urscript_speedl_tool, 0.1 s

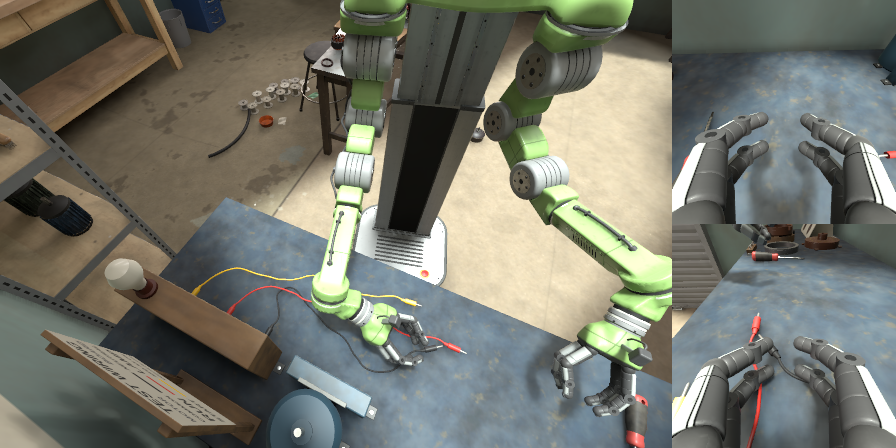R 162 767 146, 78 49 -39, -44 0 -90, 22, tips 18 -19 146, 18 19 146, -18 20 147, -18 -20 147. L 446 685 46, -44 58 -69, -84 0 54, 35, tips 18 26 147, 18 -26 147, -18 -26 146, -18 26 146. Base. Camera 1594, -3 84 55, 100 3 0

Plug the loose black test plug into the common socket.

speedl(in_tool([0.034, 0.000, -0.023, 0.00, 0.00, 0.00]), a=5) # right
rq_move(201) # right
set_thumb([0.000, -0.040, 0.000]) # right
set_index([0.000, 0.033, 0.000]) # right
set_middle([0.000, 0.048, -0.007]) # right
set_ring([0.000, -0.034, -0.010]) # right
speedl(in_tool([0.000, 0.000, 0.000, 0.00, 0.00, 0.00]), a=5) # left
rq_move(183) # left
set_thumb([0.000, 0.000, 0.000]) # left
set_index([0.000, 0.000, 0.000]) # left
set_middle([0.000, 0.000, 0.000]) # left
set_ring([0.000, 0.000, 0.000]) # left
set_base([0.000, 0.000, 0.00])
